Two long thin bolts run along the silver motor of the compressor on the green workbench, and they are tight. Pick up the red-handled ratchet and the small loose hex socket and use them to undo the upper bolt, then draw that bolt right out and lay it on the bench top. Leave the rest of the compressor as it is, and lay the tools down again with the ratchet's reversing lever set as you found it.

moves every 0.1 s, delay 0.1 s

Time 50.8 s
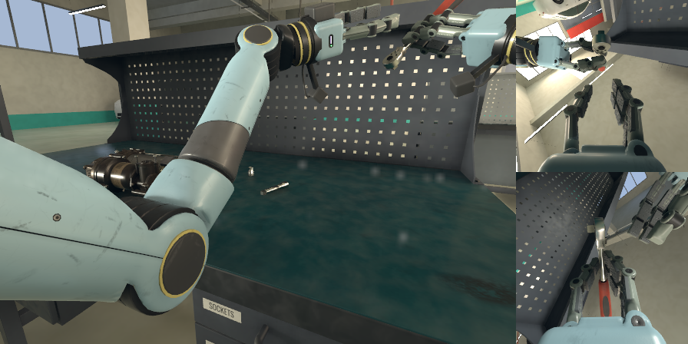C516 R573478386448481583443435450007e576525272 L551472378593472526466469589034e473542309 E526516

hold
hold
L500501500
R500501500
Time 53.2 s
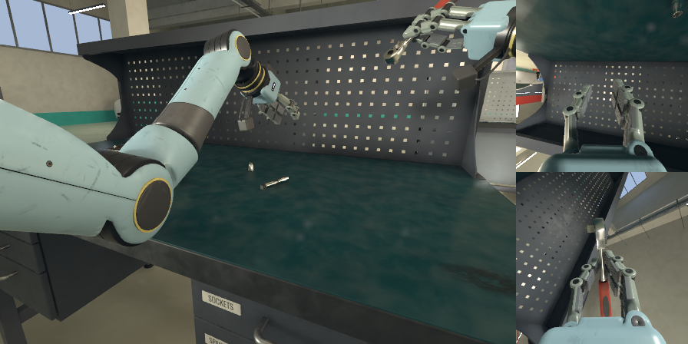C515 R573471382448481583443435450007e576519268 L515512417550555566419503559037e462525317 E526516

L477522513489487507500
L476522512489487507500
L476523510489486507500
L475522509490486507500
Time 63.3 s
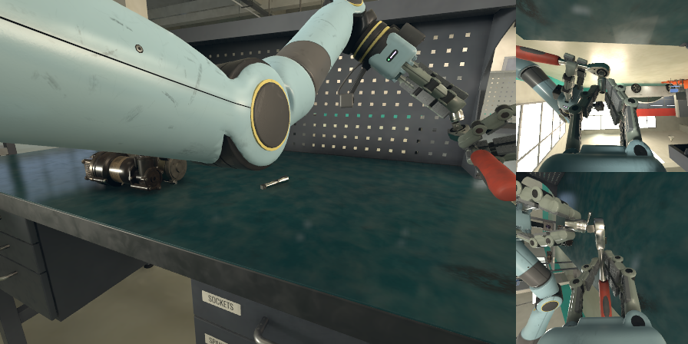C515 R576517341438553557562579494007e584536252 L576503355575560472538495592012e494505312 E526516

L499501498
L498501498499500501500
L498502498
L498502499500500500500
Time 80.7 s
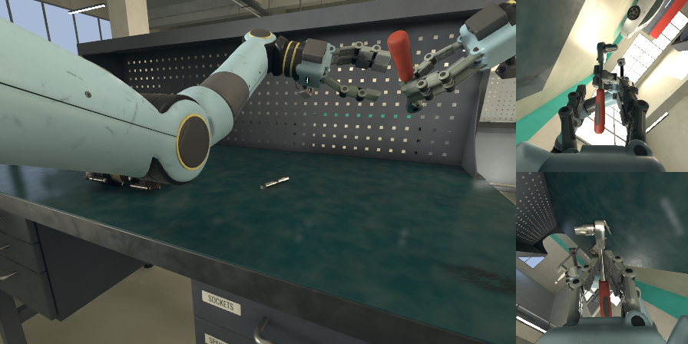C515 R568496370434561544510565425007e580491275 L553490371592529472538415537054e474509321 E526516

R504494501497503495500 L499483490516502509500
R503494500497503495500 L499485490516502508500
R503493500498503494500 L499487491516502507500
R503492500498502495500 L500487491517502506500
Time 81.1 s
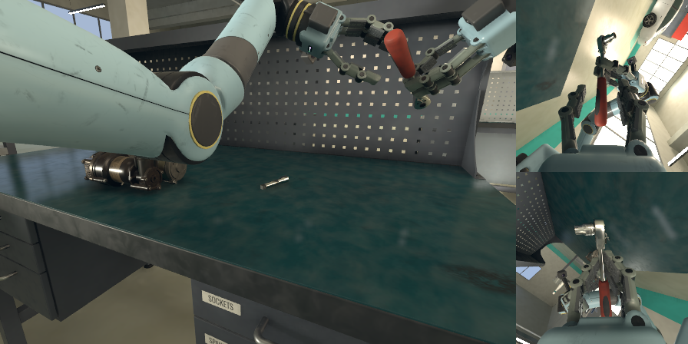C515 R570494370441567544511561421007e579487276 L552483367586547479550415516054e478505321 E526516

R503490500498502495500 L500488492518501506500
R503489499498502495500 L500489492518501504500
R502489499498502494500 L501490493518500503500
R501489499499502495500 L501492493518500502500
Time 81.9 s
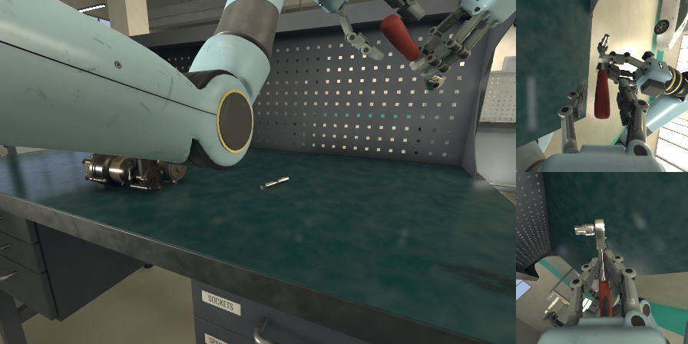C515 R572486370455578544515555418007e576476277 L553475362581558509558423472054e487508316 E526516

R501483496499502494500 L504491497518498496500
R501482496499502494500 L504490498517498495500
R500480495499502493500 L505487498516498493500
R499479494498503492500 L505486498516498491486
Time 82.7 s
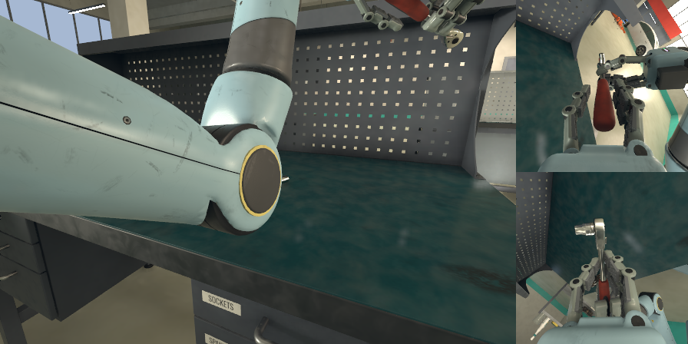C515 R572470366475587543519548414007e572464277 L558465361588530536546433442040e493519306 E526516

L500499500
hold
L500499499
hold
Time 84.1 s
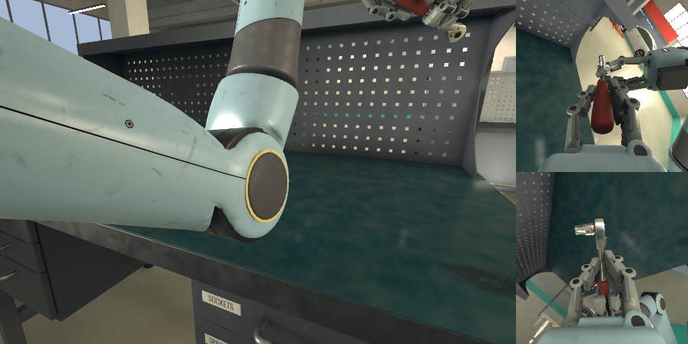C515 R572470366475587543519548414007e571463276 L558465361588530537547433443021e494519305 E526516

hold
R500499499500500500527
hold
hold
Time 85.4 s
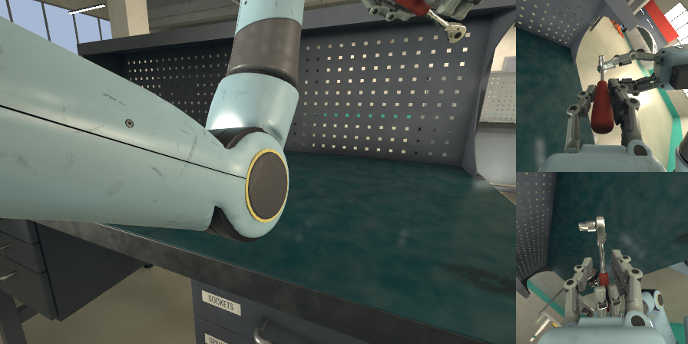C515 R574463363475587543519548414034e573459275 L558465361588530537547433443020e494519305 E526516

hold
hold
hold
R499496499 L499495498
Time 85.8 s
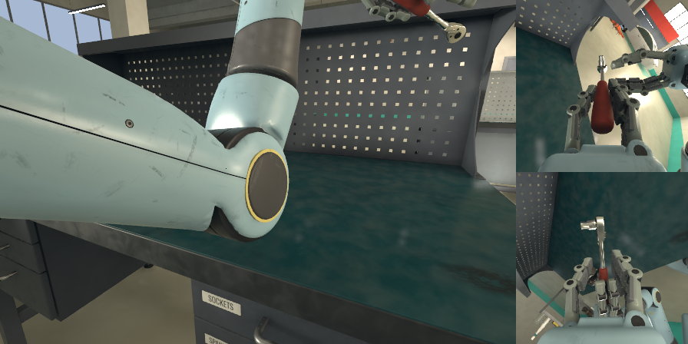C515 R574462363475587543519548414034e573458275 L558465361588530537548433443020e494519305 E526516

R499489498500500499500e498487497 L499488498501500500500e499490499
R499479498e498475495 L499479498e498480498
R499472498e497463491 L499473498e497474498
R499472499e496452487 L499472498e497473499
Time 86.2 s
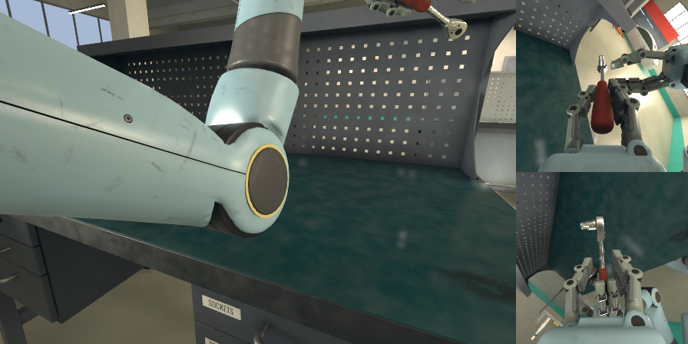C516 R578455359476587543519548414034e576447269 L562459357588530537547434442020e497511302 E526516

R500475500500500500500e494447485 L500474500e497474499
R500477500e496457488 L500477500e497476498
R500481498e498476495 L500483500e497481496
R500488499e500493501 L500491500e497489496
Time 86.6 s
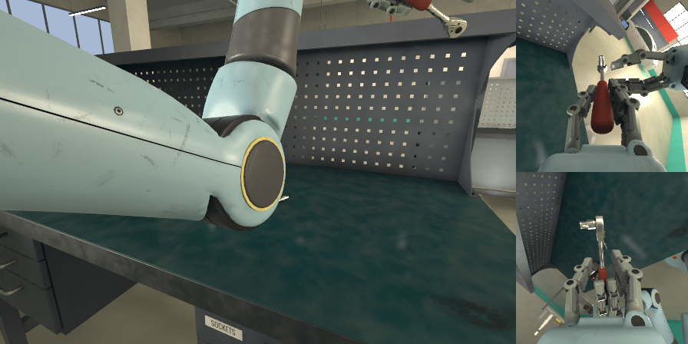C516 R574457365476587543519548414034e570442270 L558460363588530537547434442020e492512307 E526516

R500496500500500500500e500501501 L500499500
hold
hold
hold
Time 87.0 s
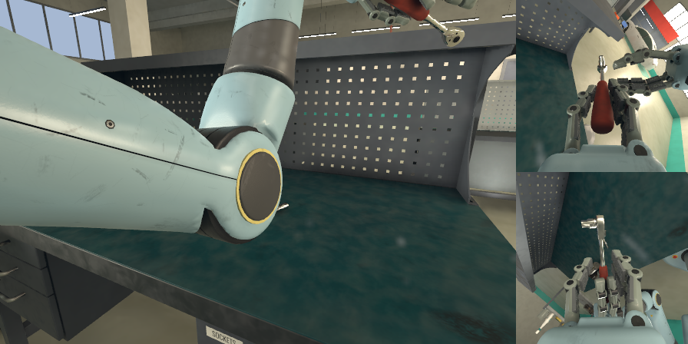C516 R575464362476587543518548414034e570450268 L558468361588530537547434442020e491520304 E526516

L497499500500499499500
L482509505497495496500
L466520509494490492500
L457526511493488491500
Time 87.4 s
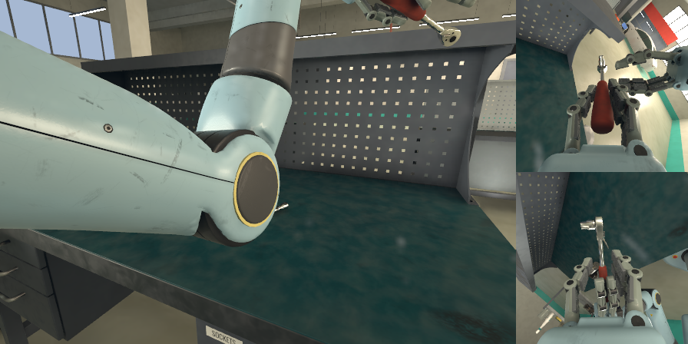C516 R572461365476587543519548414034e567446271 L551468365587528541548430447020e484524306 E526516

L456527510493487491500
L457527508493487492500
L457527507493487492500
L456527507493487492500
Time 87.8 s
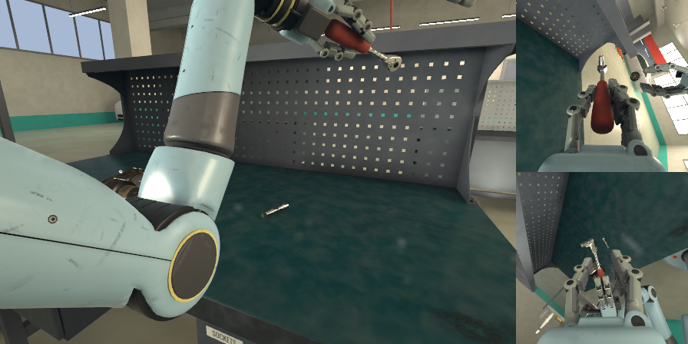C516 R572461365476587543519548414034e567446271 L532480369581522554546419463020e468539303 E526516

L456528507494487492500
L456528507494487493500
L456528507494487493500
L456527506494487493500
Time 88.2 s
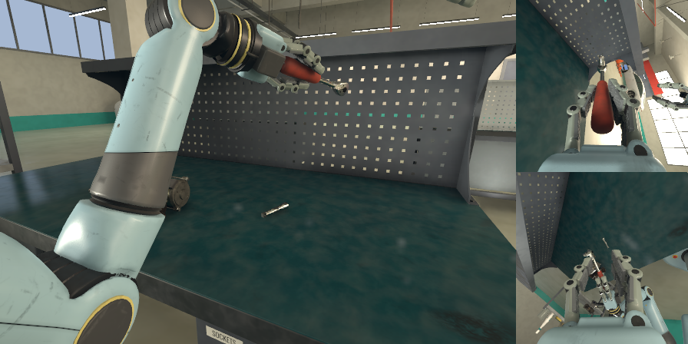C516 R572461365476587543519548414034e567446271 L514492372572519567542412480020e446549297 E526516

L456528505494487493500
L456528504495487494500
L456529503495488495500
L457529503494488495500
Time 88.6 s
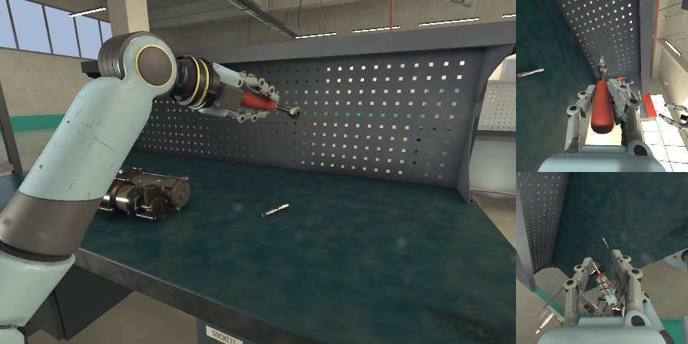C516 R572461365476587543519548414034e567446271 L495504374560519577536407495020e420552289 E526516

L457530503494488495500
L458530504494489495500
L458531504494489496500
L458531504494490496500
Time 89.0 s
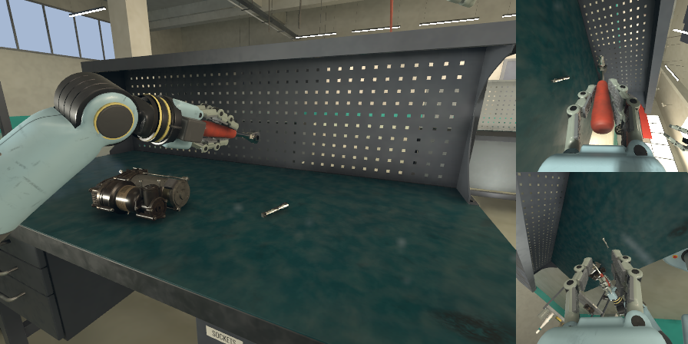C516 R572461365476587543519548414034e567446271 L477517376549522585528404509020e394544282 E526516

L461528503495491496500
L475517502497495498500
L491506500
L500500500499499500500
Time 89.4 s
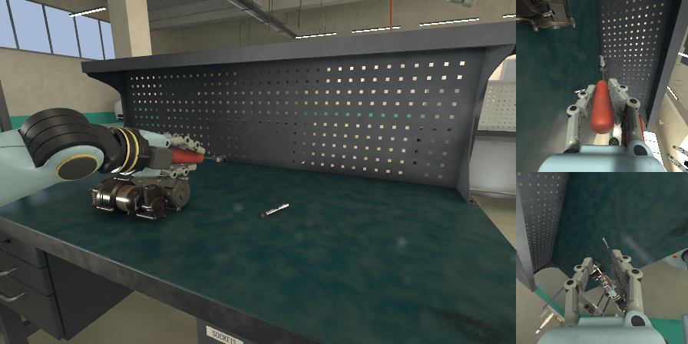C516 R572461365476587543519548414034e568446271 L464527377541526587523404517020e381534278 E526516

hold
hold
L491512503501500500500
L482525507
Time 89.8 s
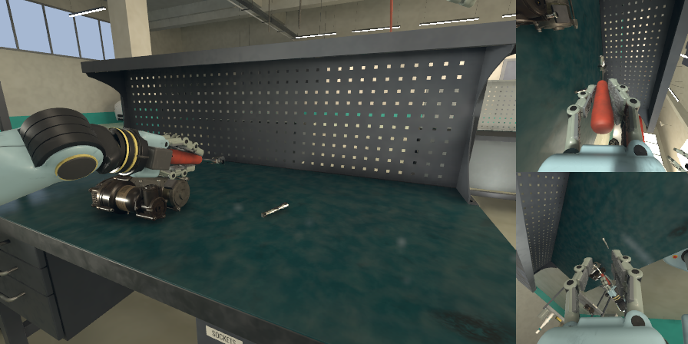C516 R572461365476587543519548414034e567446271 L464527378541526588523404518020e380533278 E526516

L478531508
L478528508
L480518507
L482507507
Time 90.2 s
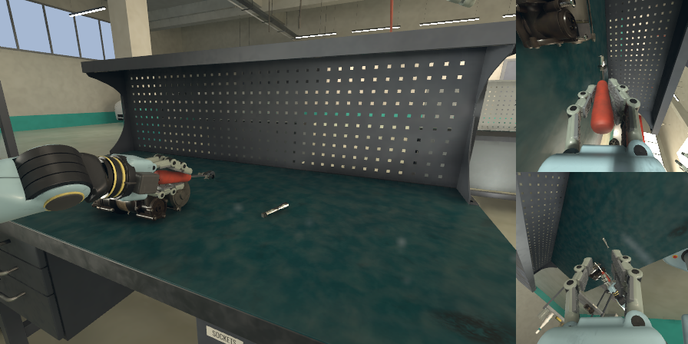C516 R572461365476587543519548414034e568446271 L455540382541526588523404518020e374528275 E526516

L489501504
hold
hold
hold
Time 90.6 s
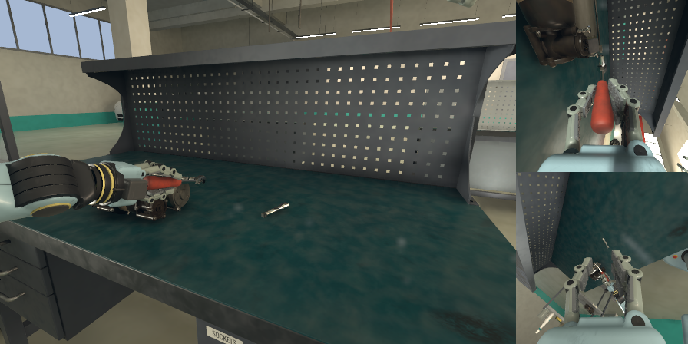C516 R572461365476587543519548414034e568446271 L451541383541526588523404518020e372524276 E526516

L500497501498498495500
L498495502496497490500
L498494502495497487500
L498494502496497488500
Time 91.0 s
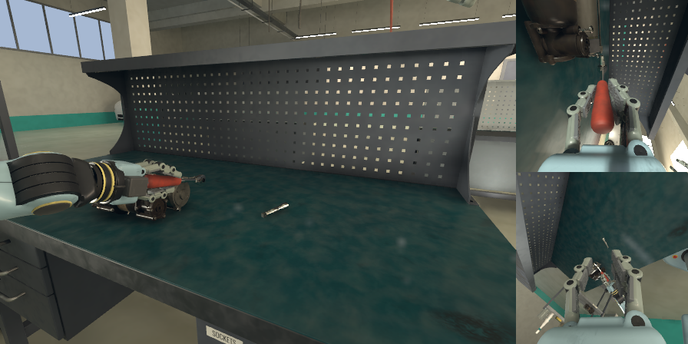C516 R572461365476587543519548414034e567446271 L450540384540526588513403522020e371522277 E526516

L497496502498498493500
L497498502
L497500501
L498501499500499500500
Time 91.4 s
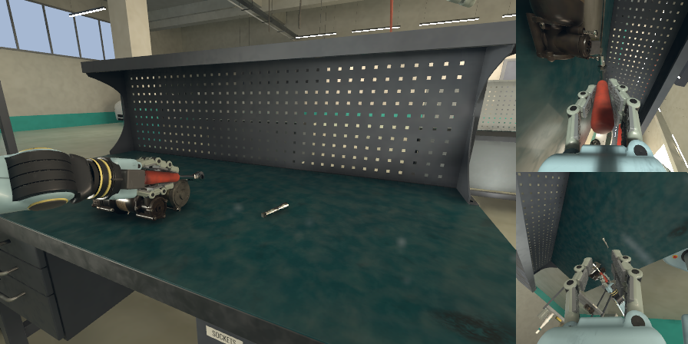C516 R572461365476587543519548414034e567446271 L449539385541525588504403526020e370520277 E526516

L499501499
L499501499500500500500
L499502499501501503500
L499503498502502506500
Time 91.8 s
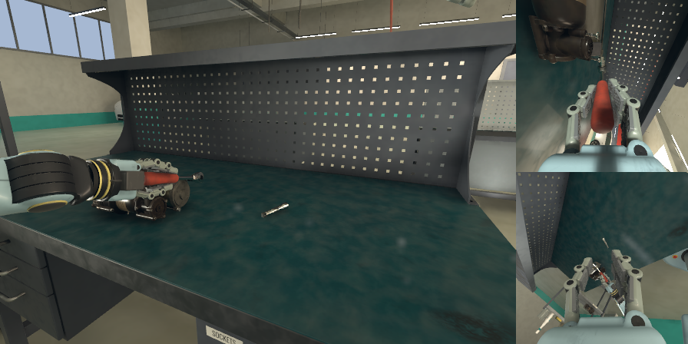C516 R572461365476587543519548414034e567446271 L449540385541525588505403525020e370520277 E526516

L499502498503502508500
L499502498503502509500
L499501498503502509500
L499501499503502508500
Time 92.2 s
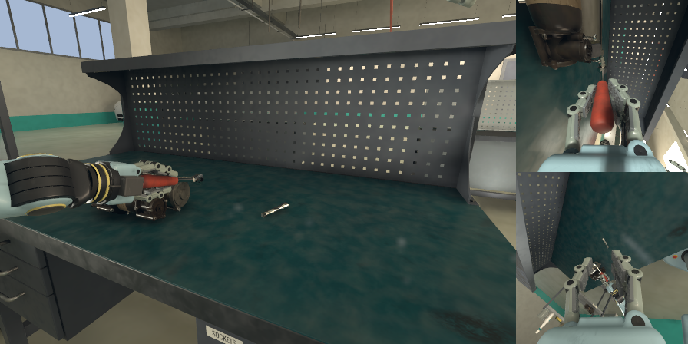C516 R572461365476587543519548414034e567446271 L449541384541525588517403520020e370521276 E526516

L498500499502501505500
L498499499501500502500
hold
hold
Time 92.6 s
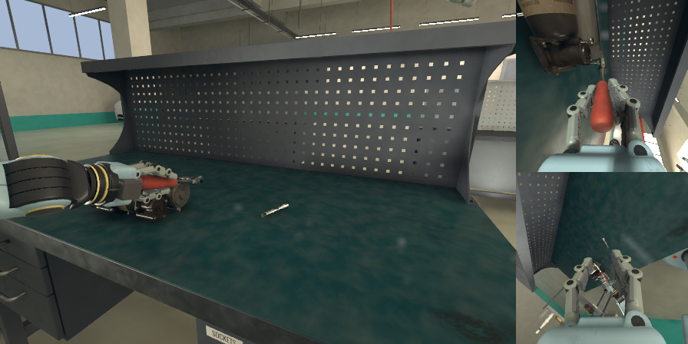C516 R572461365476587543519548414034e567446271 L448541385541526588523404518020e370520277 E526516

L501495500497498496500
L501491501493497493500
L501490502493497491500
L501493502496497491500
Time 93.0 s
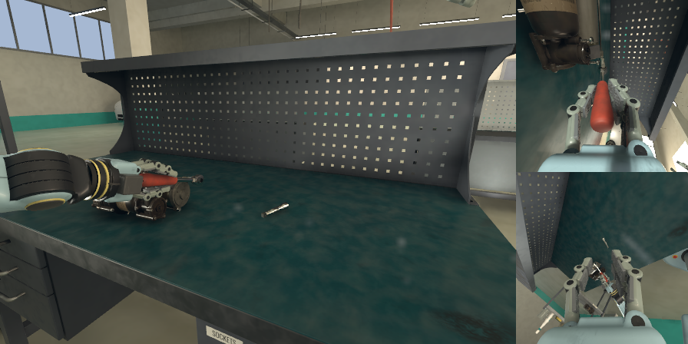C516 R572461365476587543519548414034e567446271 L448539385540529587516404525020e369516279 E526516

L501497501498498494500
L501499501
L501500500501500499500
L500501500
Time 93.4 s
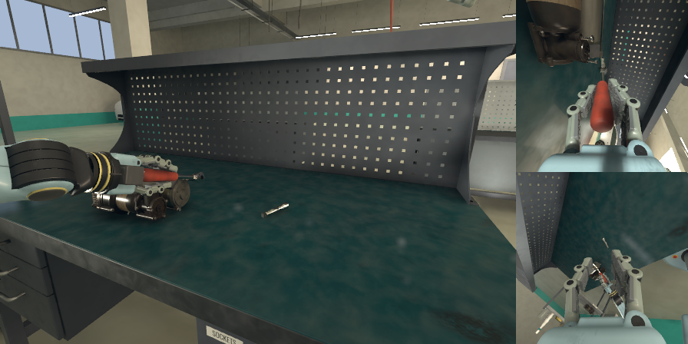C516 R572461365476587543519548414034e567446271 L449538386540529587509404528020e370518279 E526516

hold
L500500499500500500500
L500500499500500501500
L499500499
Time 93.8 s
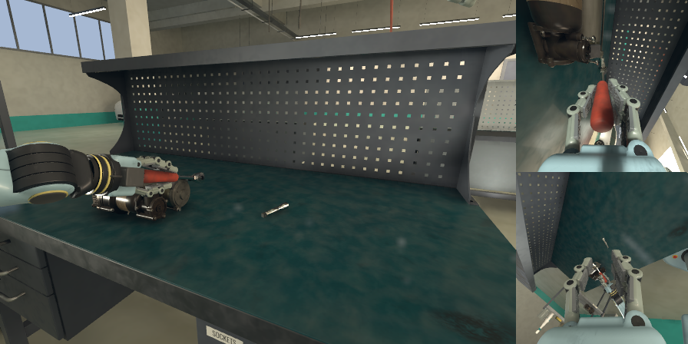C516 R572461365476587543519548414034e567446271 L448539386540529587508404528020e370518278 E526516

L499499499501501501500
hold
L500499499501500501500
L500500498501500502500
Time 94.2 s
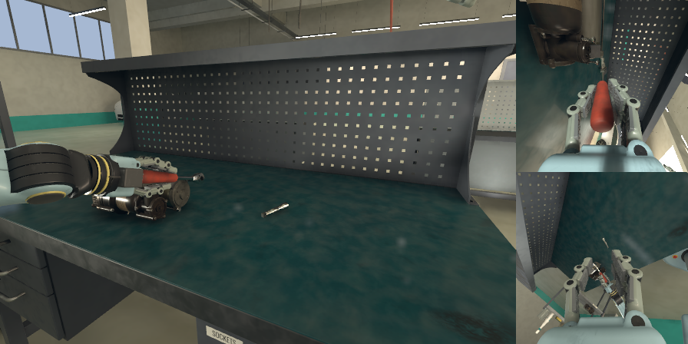C516 R572461365476587543519548414034e567446271 L448539385541529587510404527020e369517279 E526516

hold
L499499499
hold
hold
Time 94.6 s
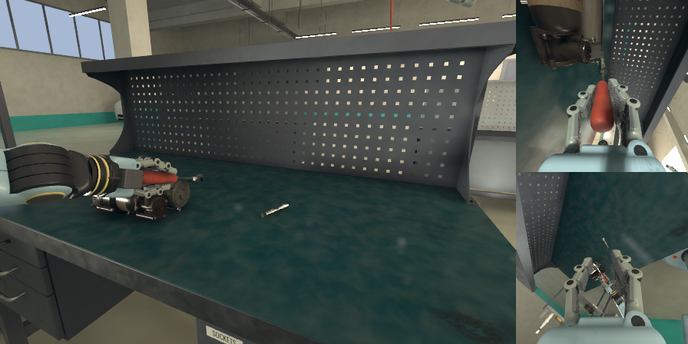C516 R572461365476587543519548414034e567446271 L448539385540529587512404526020e369516279 E526516

L500500498
L499500498501500502500
L499500498502501505500
L500500499502502507500
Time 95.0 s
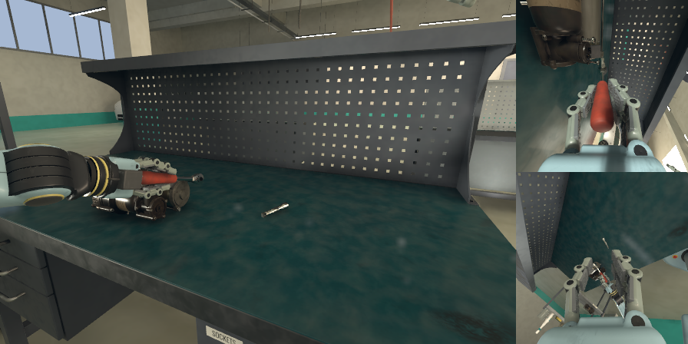C516 R572461365476587543519548414034e567446271 L448540385540528587514404525020e369517278 E526516

L500501499503503507500
L500501499503502506500
L500500500502501504500
L500499500
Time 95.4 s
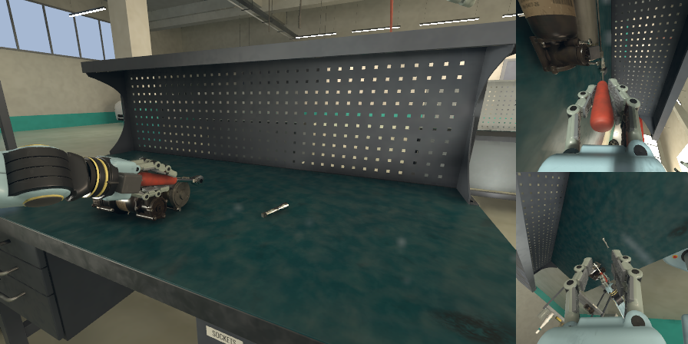C516 R572461365476587543519548414034e567446271 L448540385540529587524405521020e369517278 E526516

hold
hold
L500498500499500500500
L500496501
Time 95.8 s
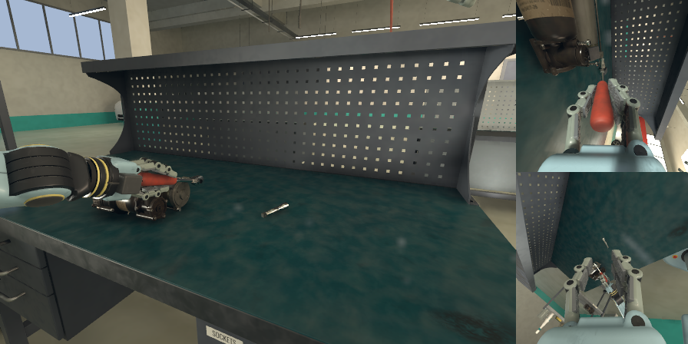C516 R572461365476587543519548414034e567446271 L448540385540529587524405521020e369517279 E526516

L500496501499500501500
L500497501
L499498500
L499499500502500499500
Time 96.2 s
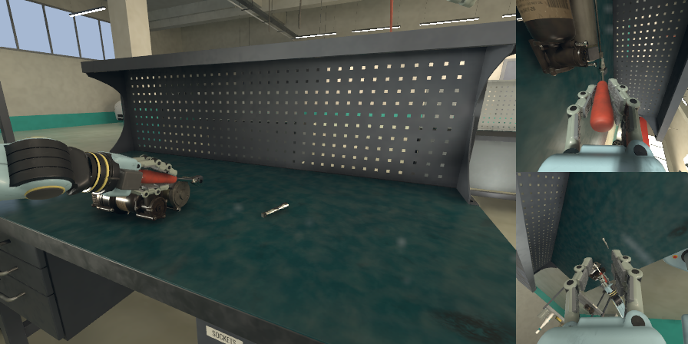C516 R572461365476587543519548414034e567446271 L448539385540532586525406523020e369515280 E526516

L499500499
L499501498503500499500
L499501498503500499500
L499501498503500499500
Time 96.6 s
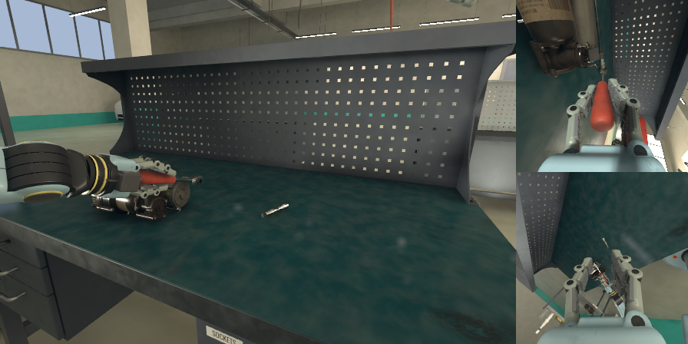C516 R572461365476587543519548414034e567446271 L447540385540529587524405520020e368515278 E526516

L499501499502500499500
L500501499502500499500
hold
L500500500
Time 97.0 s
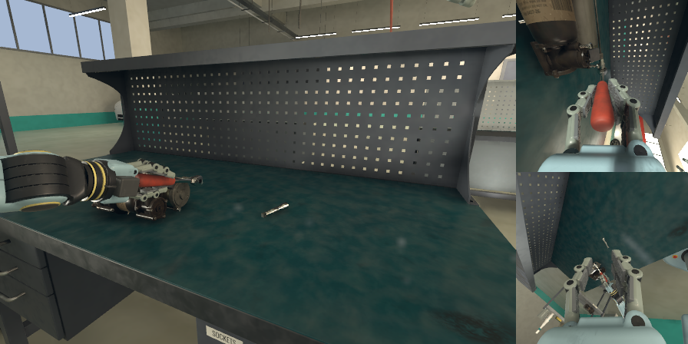C516 R572461365476587543519548414034e567446271 L447541385541526587523404518020e369517277 E526516

hold
hold
L501498500499499501500
L501497501498498501500
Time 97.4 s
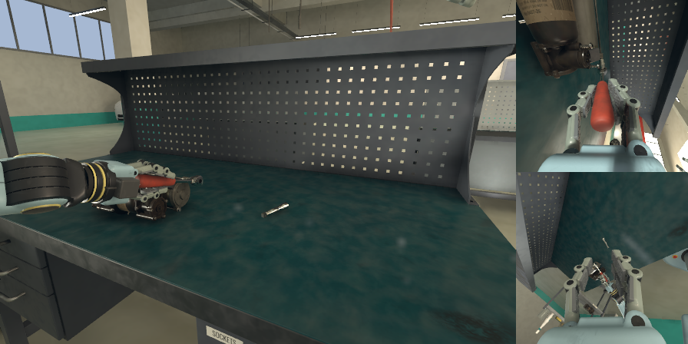C516 R572461365476587543519548414034e567446271 L447541385540527588524405518020e369518278 E526516

L502497501498498501500
L502497500498498501500
L501499500
L500500499501499500500
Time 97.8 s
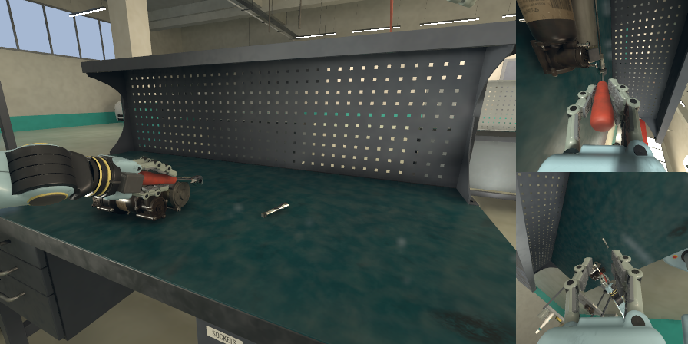C516 R572461365476587543519548414034e567446271 L447540385537530588524405522020e370519278 E526516

L499502499503499499500
L499503500503499499500
hold
L499501500501500500500
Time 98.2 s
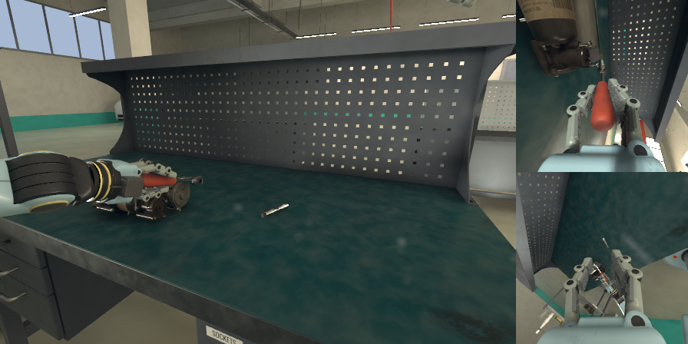C516 R572460365476587543519548414034e567446271 L447541385537527589523405519020e371522277 E526516

hold
hold
L499503500499500500500
L499505500498500501500
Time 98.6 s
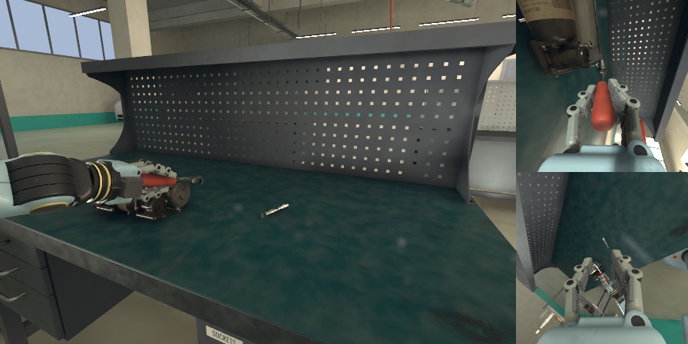C516 R572460365476587543519548414034e567446271 L447541385537526589523405518020e371522277 E526516

L498507500497499501500
L497509500
L497510500
L496512500
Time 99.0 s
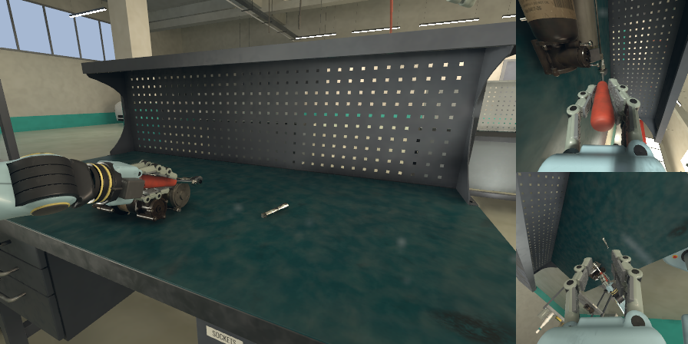C515 R575463361476587544518548414034e570448268 L450544383538526589523404518021e374526274 E526516

L496513499
L496515499
L495516499
L495516499
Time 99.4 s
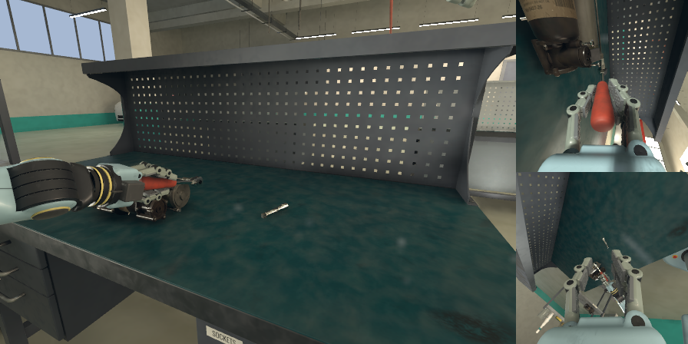C515 R575463361476587544518548414034e570448268 L450544383538525589523404517021e374527274 E526516

L495516499
hold
hold
hold
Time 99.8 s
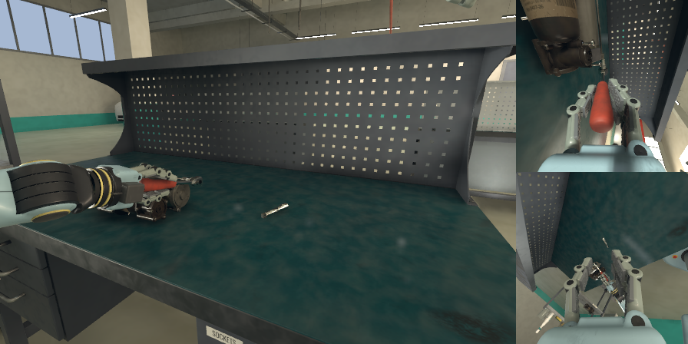C515 R575463361476587544518548414034e570448268 L450545383538525589523404517021e374527274 E526516

L493516501497500501500
L492517502499500500500
L492518501499499500500
L492519499498498501500
L492520499498498501500
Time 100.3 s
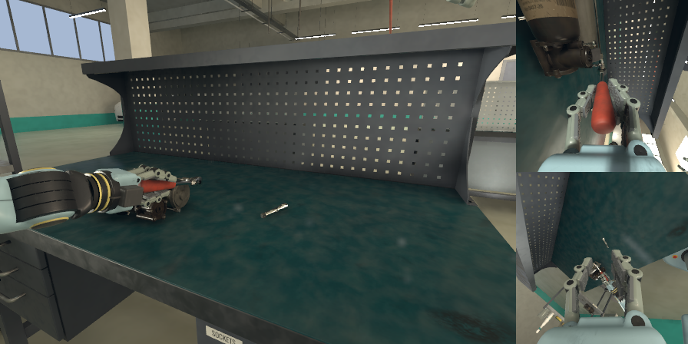C515 R575463361476587544518548414034e569448268 L450546383539520590521403512021e375529272 E526516

Re500505501 L492519500498498500500
L493518500
L493516500
hold
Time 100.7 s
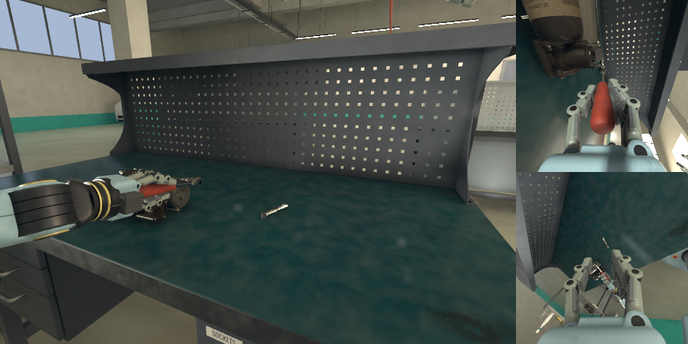C515 R575463362476587544518548414034e570449268 L450547383539517590520402509021e376532271 E526516

hold
L492517499499499500500
L492519498502499499500
L492521498503498499500
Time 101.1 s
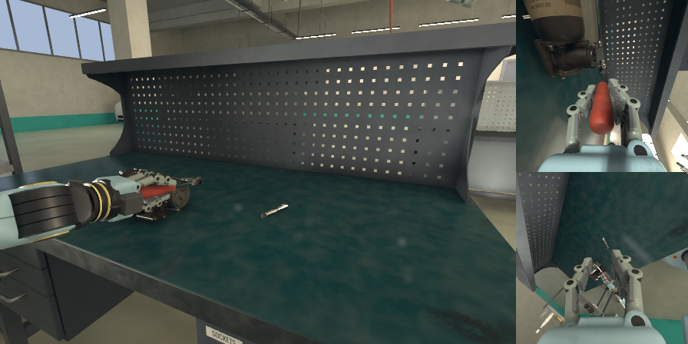C515 R575463361476587544518548414034e570449268 L450548383540513591518402506021e378534269 E526516

L493521498503498499500
L495514499
L496504500496499501500
L497493501490499503500
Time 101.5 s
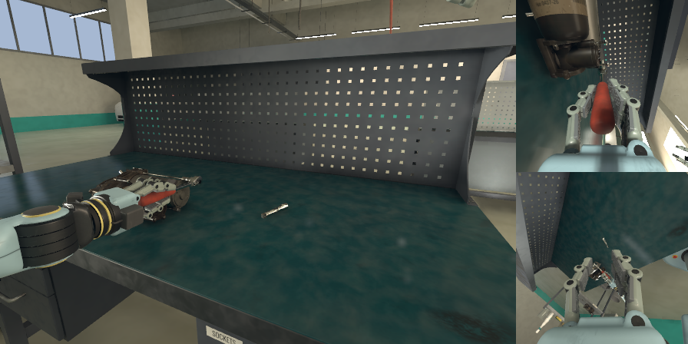C515 R575463362476587544518548414034e570449268 L450549383539506592516401500021e379538267 E526516

L498485501486499506500
L500480503484500508500
L501480505484500507500
L502482506485499507500
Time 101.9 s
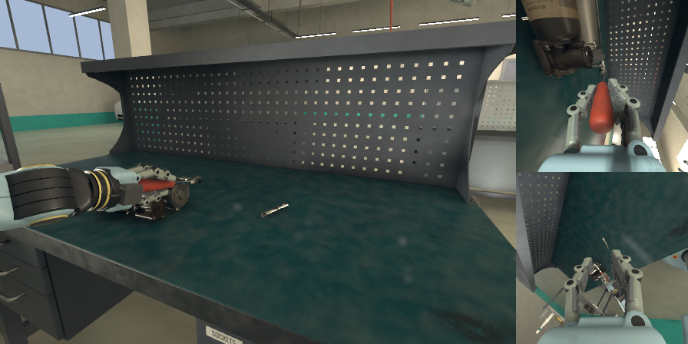C516 R572460365476587543519548414034e567446271 L447540386537529588524405521020e370519279 E526516

L502484506485499506500
L500493503491500504500
L498504500
L495511498
